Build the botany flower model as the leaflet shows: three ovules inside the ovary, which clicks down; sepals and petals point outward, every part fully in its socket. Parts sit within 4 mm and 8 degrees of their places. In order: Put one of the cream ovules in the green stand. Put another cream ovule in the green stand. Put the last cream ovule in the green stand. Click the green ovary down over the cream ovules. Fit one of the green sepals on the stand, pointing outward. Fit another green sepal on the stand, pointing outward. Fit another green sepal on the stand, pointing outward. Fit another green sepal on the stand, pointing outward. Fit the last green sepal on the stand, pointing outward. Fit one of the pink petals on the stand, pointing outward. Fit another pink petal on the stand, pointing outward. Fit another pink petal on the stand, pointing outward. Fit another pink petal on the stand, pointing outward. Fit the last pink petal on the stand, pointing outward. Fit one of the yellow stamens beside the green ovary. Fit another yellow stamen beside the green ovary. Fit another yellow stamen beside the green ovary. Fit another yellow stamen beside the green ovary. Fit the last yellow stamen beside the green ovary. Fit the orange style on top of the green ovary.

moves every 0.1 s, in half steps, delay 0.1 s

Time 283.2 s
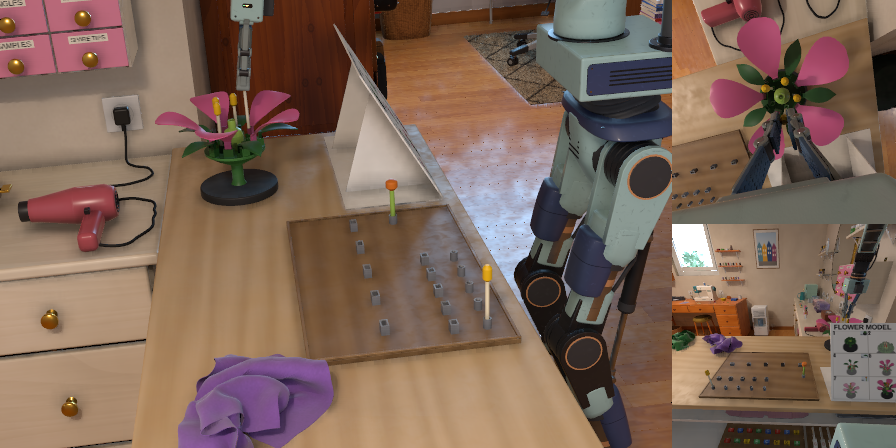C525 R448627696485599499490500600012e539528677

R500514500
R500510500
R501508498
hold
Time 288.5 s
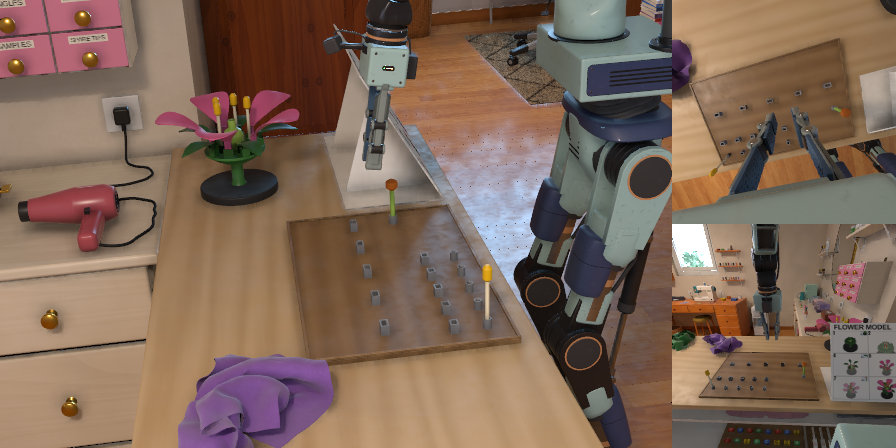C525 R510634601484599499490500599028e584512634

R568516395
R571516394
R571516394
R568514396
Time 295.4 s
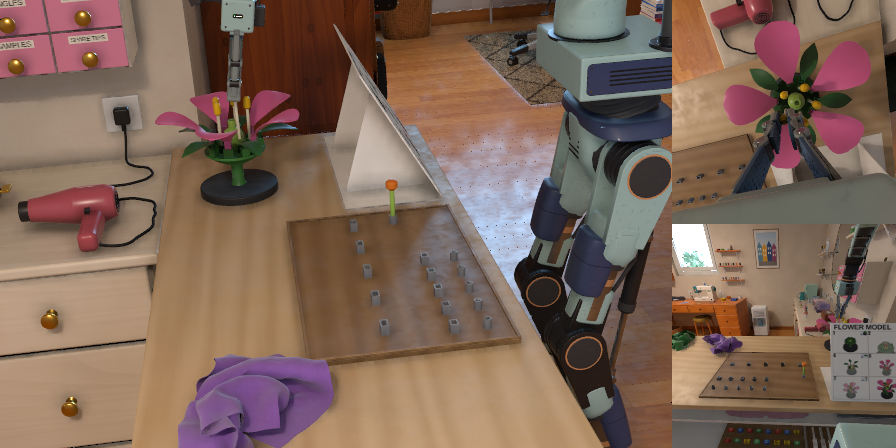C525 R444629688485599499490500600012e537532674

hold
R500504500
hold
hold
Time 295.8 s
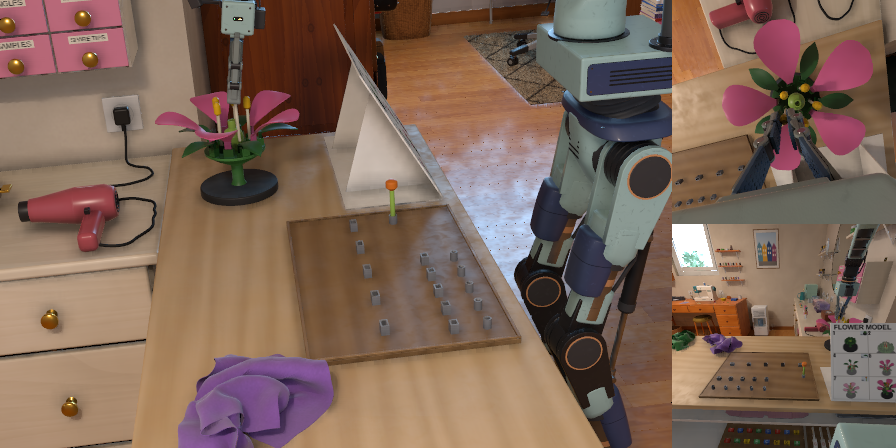C525 R444630688485599499490500600012e537532674

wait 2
R501504498
R501508498
R501512498
R502512501
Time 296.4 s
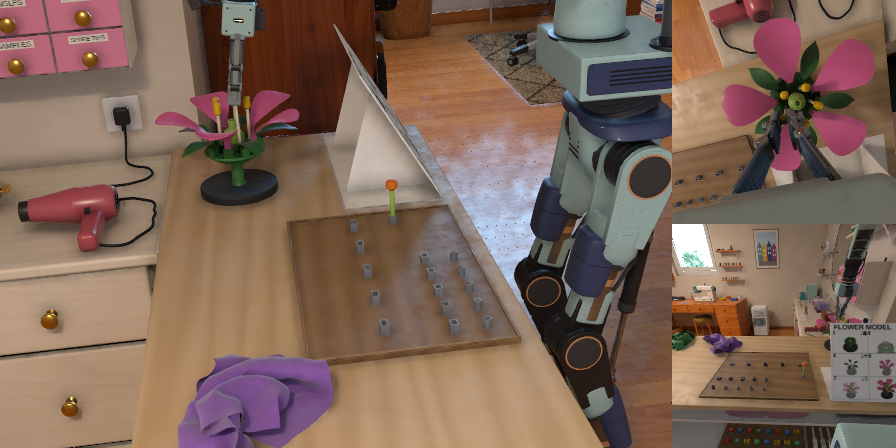C525 R444631688485599499490500600012e537533674

R502512501
R500512500
R500512500
R500512500
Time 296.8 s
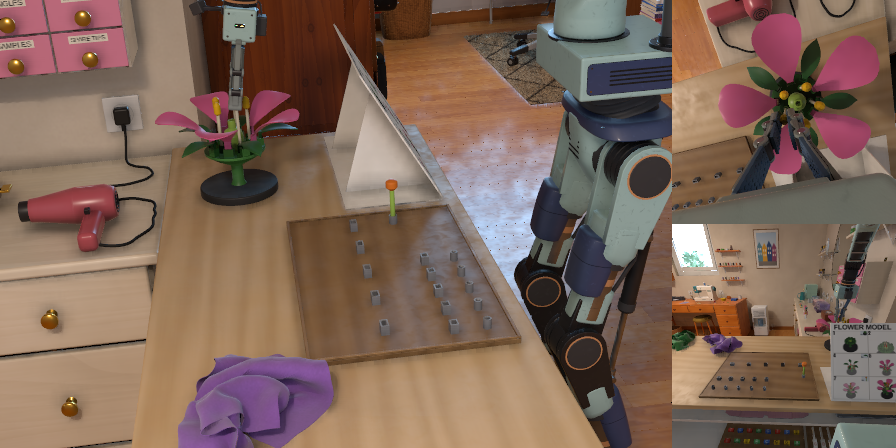C525 R444634688485599499490500600012e536533674

R500512500
R500508500
R500504500
hold
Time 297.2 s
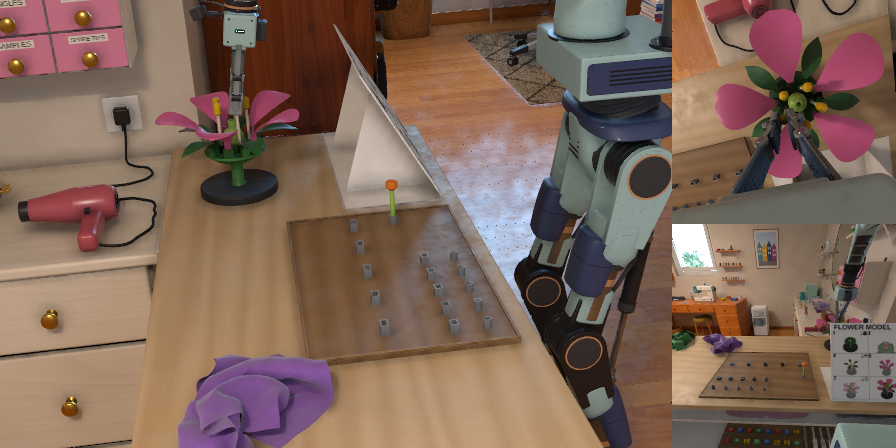C525 R444636688485599499490500600012e536534674

hold
hold
hold
R500502500500500500510
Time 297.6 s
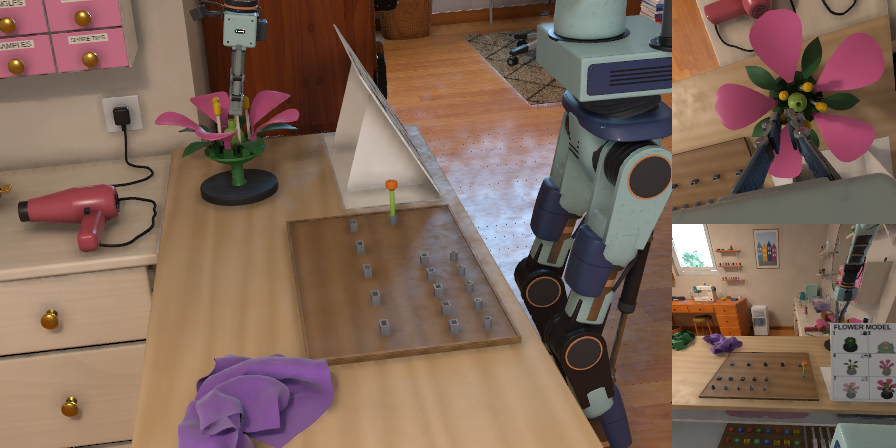C525 R444636688485599499490500600012e536534674

R500502500500500500508
hold
hold
R500486500
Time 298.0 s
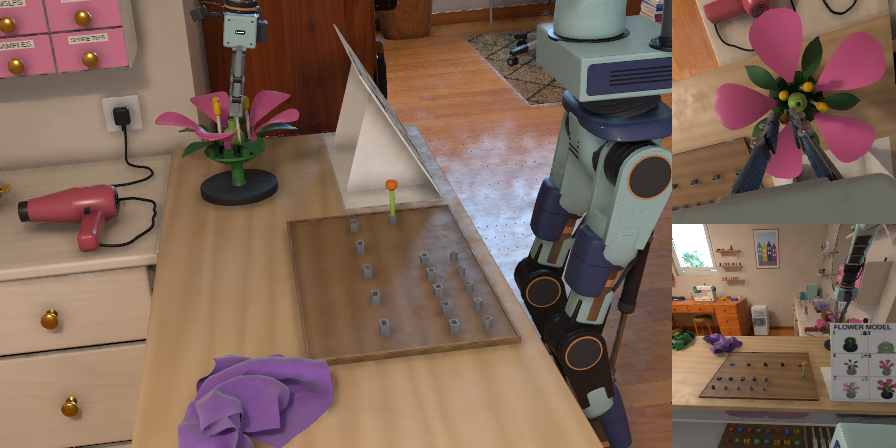C525 R444636688485599499490500600021e536535674

R500464500
R505448485
R514444454
R527460420501498498515
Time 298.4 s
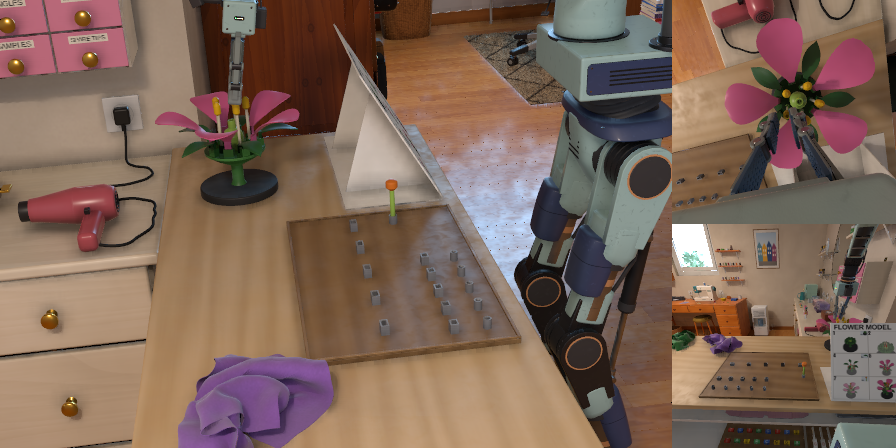C525 R445628686484599499490500600021e538531674

R540490400
R554518393e537478436
R566532396499500497500e542478435
R579536406
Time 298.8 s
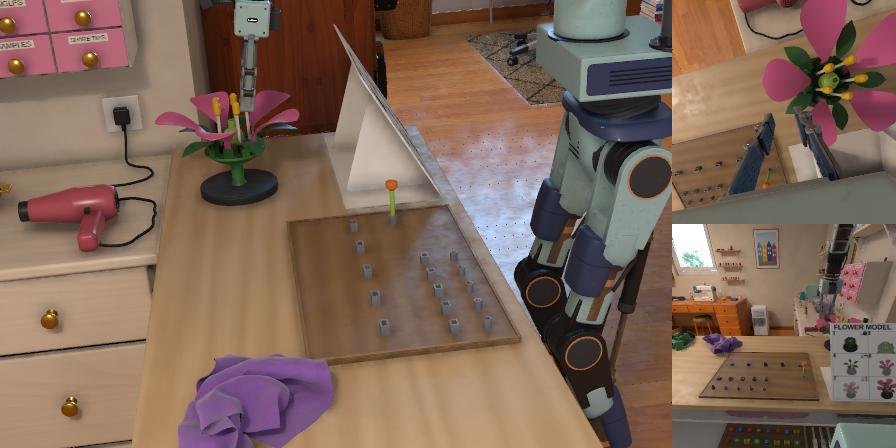C525 R455627664485599499489499599036e545525663

R588536421
R598536432499500497500
R608536443
R613536456502500496500
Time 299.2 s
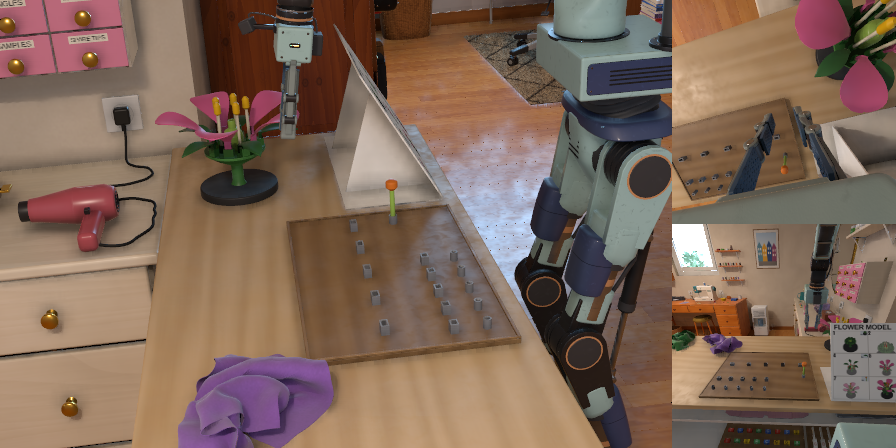C525 R478636646486599498490500599036e559516651

R617534468
R618534480
R611534490499500497500
R595534498
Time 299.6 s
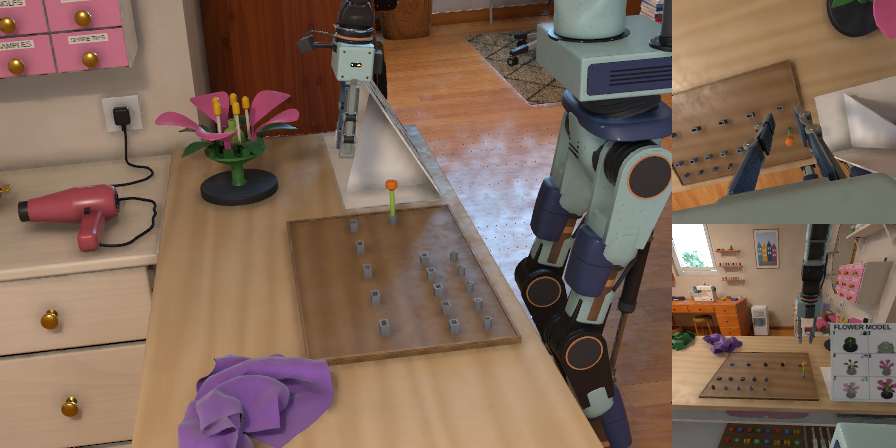C525 R500643641486599499490499599036e568510648

R578534502
R558530502
R536528503e502506490
R516524503e496510489
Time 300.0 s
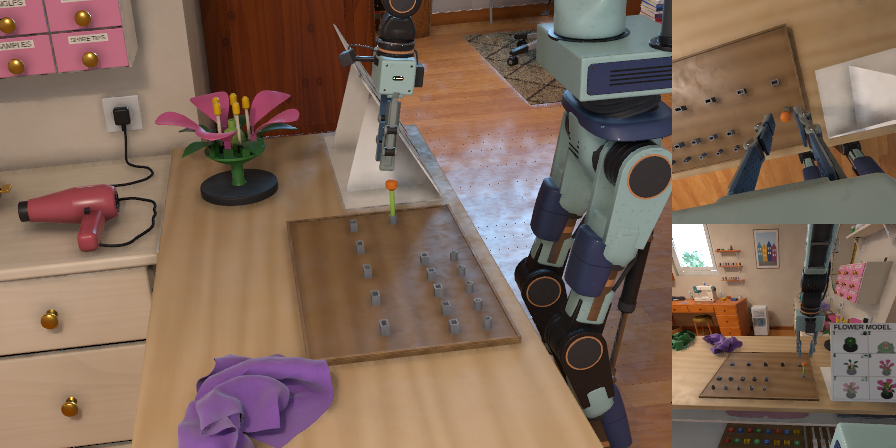C525 R515650641487599499489500599036e573507649

R506516501e493508495
R500506500e494504499
R500504500e496502500
Re498502499
